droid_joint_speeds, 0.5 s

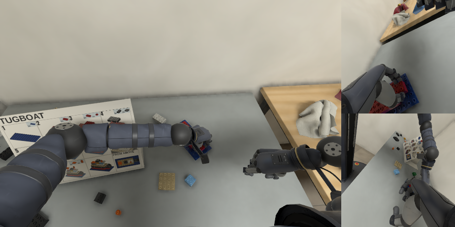R joints 37 104 -83 132 116 -28 -77, 244 -320 113, 0 0 -100, 27 96 0, 22, tips 17 21 106, 17 72 107, 6 43 74, -10 40 66, -21 39 59. L joints 60 4 -99 88 36 -46 40, 410 -178 32, 0 -4 -100, -48 88 -3, 26, tips 15 -26 124, 24 -67 125, 6 -67 125, -10 -43 56, -22 -42 50. Torso joints 723. Base. Camera 124 -10 666, 60 -8 -79, -13 -99 0

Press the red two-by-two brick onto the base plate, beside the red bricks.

[0.00, 0.00, 0.00, 0.00, 0.00, 0.00, 0.00, 0.76, 0.000, 0.000, 0.000, 0.000, 0.000, 0.000, 0.000, 0.000, 0.000, 0.000, 0.000, 0.000, 0.000, 0.000, 0.000, 0.00, 0.00, 0.00, -0.01, 0.01, 0.00, -0.01, 0.89, 0.000, 0.000, 0.000, 0.000, 0.000, 0.000, 0.000, 0.000, 0.000, 0.000, 0.000, 0.000, 0.000, 0.000, 0.000, 0.000, 0.000, 0.000, 0.000]
